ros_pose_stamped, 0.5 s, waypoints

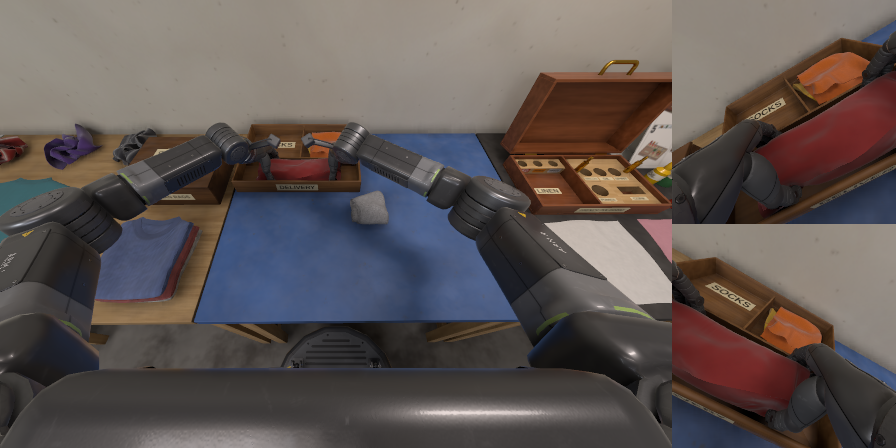R 630 16 33, 0 20 -98, 100 -1 0, 61, tips 15 9 124, 21 86 125, 4 83 125, -13 87 121, -28 89 109. L 629 201 32, 0 -19 -98, -100 0 0, 60, tips 15 -10 124, 21 -86 126, 4 -84 125, -13 -87 122, -27 -84 111. Base. Head 0 54. Camera 86 2 554, 55 0 -84, 0 -100 0
right_pose: {position: {x: 0.6297, y: 0.0160, z: 0.0331}, orientation: {x: -0.707, y: -0.701, z: -0.070, w: 0.069}}
right_gripper: {position: 0.0608}
right_thumb: {thumb_x: 0.0152, thumb_y: 0.0088, thumb_z: 0.1242}
right_index: {index_x: 0.0210, index_y: 0.0862, index_z: 0.1254}
right_middle: {middle_x: 0.0039, middle_y: 0.0830, middle_z: 0.1249}
right_ring: {ring_x: -0.0126, ring_y: 0.0870, ring_z: 0.1214}
right_little: {little_x: -0.0277, little_y: 0.0888, little_z: 0.1094}
left_pose: {position: {x: 0.6289, y: 0.2008, z: 0.0323}, orientation: {x: 0.703, y: -0.705, z: 0.067, w: 0.067}}
left_gripper: {position: 0.0603}
left_thumb: {thumb_x: 0.0147, thumb_y: -0.0098, thumb_z: 0.1242}
left_index: {index_x: 0.0211, index_y: -0.0863, index_z: 0.1255}
left_middle: {middle_x: 0.0038, middle_y: -0.0840, middle_z: 0.1253}
left_ring: {ring_x: -0.0128, ring_y: -0.0866, ring_z: 0.1219}
left_little: {little_x: -0.0265, little_y: -0.0841, little_z: 0.1106}
base: {forward: 0.0000, left: 0.0000, turn_left: 0.000}
head: {pan: 0.000, tilt: 0.951}

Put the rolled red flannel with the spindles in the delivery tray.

right_pose: {position: {x: 0.6298, y: 0.0152, z: 0.0356}, orientation: {x: -0.706, y: -0.701, z: -0.070, w: 0.069}}
right_gripper: {position: 0.0730}
right_thumb: {thumb_x: 0.0155, thumb_y: 0.0006, thumb_z: 0.1232}
right_index: {index_x: 0.0210, index_y: 0.0865, index_z: 0.1253}
right_middle: {middle_x: 0.0040, middle_y: 0.0925, middle_z: 0.1248}
right_ring: {ring_x: -0.0127, ring_y: 0.0867, ring_z: 0.1214}
right_little: {little_x: -0.0276, little_y: 0.0888, little_z: 0.1096}
left_pose: {position: {x: 0.6293, y: 0.2008, z: 0.0355}, orientation: {x: 0.703, y: -0.705, z: 0.067, w: 0.067}}
left_gripper: {position: 0.0734}
left_thumb: {thumb_x: 0.0162, thumb_y: -0.0013, thumb_z: 0.1241}
left_index: {index_x: 0.0211, index_y: -0.0859, index_z: 0.1255}
left_middle: {middle_x: 0.0039, middle_y: -0.0929, middle_z: 0.1252}
left_ring: {ring_x: -0.0127, ring_y: -0.0862, ring_z: 0.1219}
left_little: {little_x: -0.0278, little_y: -0.0890, little_z: 0.1092}
